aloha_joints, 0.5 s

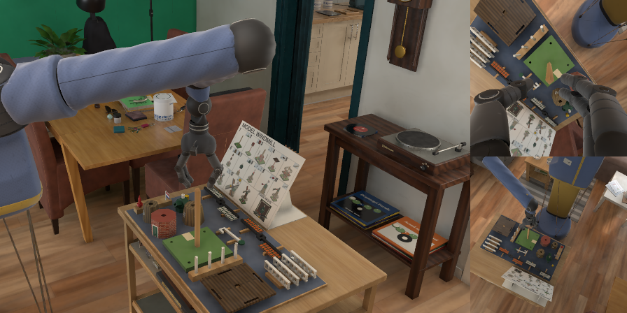R joints 108 34 -122 118 -65 3 40, 657 -159 290, 0 -1 -100, -65 76 0, 49, tips 0 -40 177, 15 32 178, -15 32 178. Torso joints 919. Base. Camera -174 -1420 1126, 55 71 -44, 80 -60 4
[1.887, 0.588, -2.130, 2.059, -1.129, 0.058, 0.696, 0.32, 0.000, -0.040, 0.177, 0.015, 0.032, 0.178, -0.015, 0.032, 0.178, 0.919, 0.000, 0.000, 0.000]

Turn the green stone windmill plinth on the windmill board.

[1.867, 0.586, -2.135, 2.050, -1.121, 0.041, 0.690, 0.18, 0.000, -0.028, 0.175, 0.015, 0.025, 0.177, -0.015, 0.025, 0.177, 0.919, 0.000, 0.000, 0.000]
